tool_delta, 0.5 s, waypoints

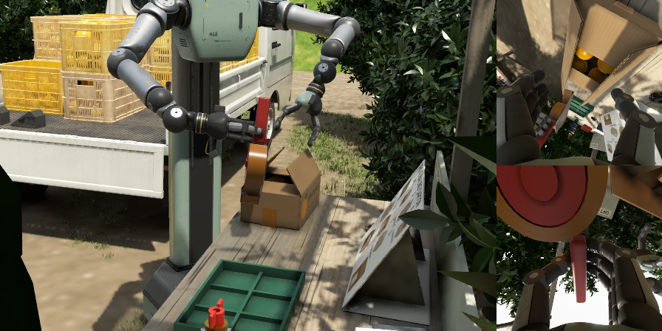R 36 370 1614, 99 13 1, -5 32 95, 16, tips 0 -18 145, 23 17 146, 0 16 146, -23 15 147. L 163 429 1859, -42 83 -37, 90 42 -11, 103, tips 0 61 145, 23 -60 146, 0 -59 147, -23 -60 146. Base. Camera 683, 1 28 96, 100 -3 0

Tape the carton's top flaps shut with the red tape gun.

R552493518540498535485t500523489i500480491m500488495r500489496 L489496541474506538501t500500500i500500500m500500500r500500500 B500500500
